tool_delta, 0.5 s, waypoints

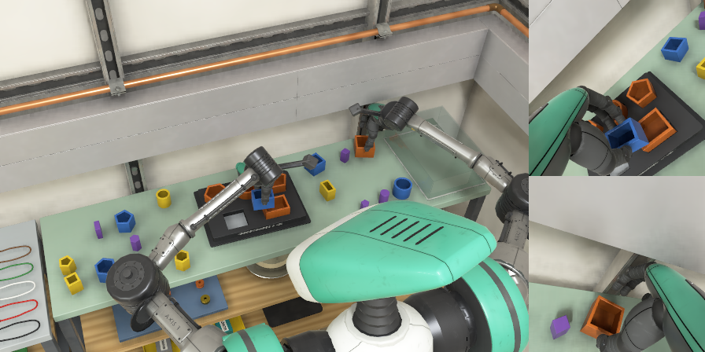R 271 1097 1183, -17 98 9, 4 -8 100, 65, tips 15 7 125, 24 87 125, 6 87 126, -10 41 66, -22 39 59. L -4 1057 944, 1 100 0, 19 -1 -98, 28, tips 15 -24 124, 24 -66 125, 6 -67 125, -10 -43 56, -22 -42 51. Base. Camera 1975, 0 73 69, 100 0 0

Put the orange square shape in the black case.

R500499499499500500499t500500500i500501500m500501500l500500500 L532491504501500485485t503468488i498517494m499517493r500500500l501501501 B500500500
